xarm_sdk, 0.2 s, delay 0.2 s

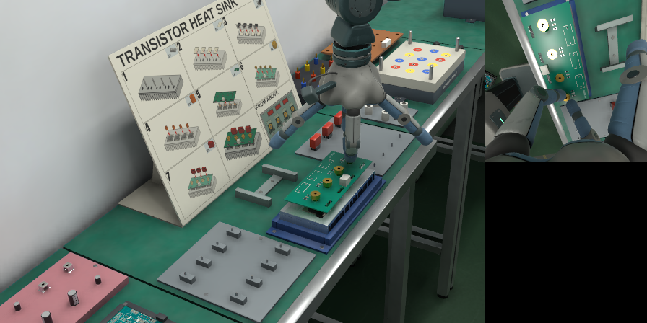R 409 191 83, 0 0 -100, 58 -82 0, 8, tips 0 -13 157, 124 0 138, 0 13 158, -124 0 138. Camera -91 1048 659, 56 -65 -51, -78 -62 -6
arm.set_servo_cartesian([409.2, 191.1, 83.4, -179.9, 0.0, 35.3])
arm.set_gripper_position(42)
arm.move_thumb(0.0, -13.4, 157.4)
arm.move_index(123.8, 0.0, 137.9)
arm.move_middle(0.0, 13.5, 157.6)
arm.move_ring(-123.7, 0.0, 138.2)

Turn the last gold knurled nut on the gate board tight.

arm.set_servo_cartesian([409.2, 191.1, 83.5, -179.9, -0.1, 87.9])
arm.move_thumb(0.0, -13.5, 157.4)
arm.move_index(123.7, 0.0, 138.1)
arm.move_middle(0.0, 13.6, 157.6)
arm.move_ring(-123.5, 0.0, 138.2)
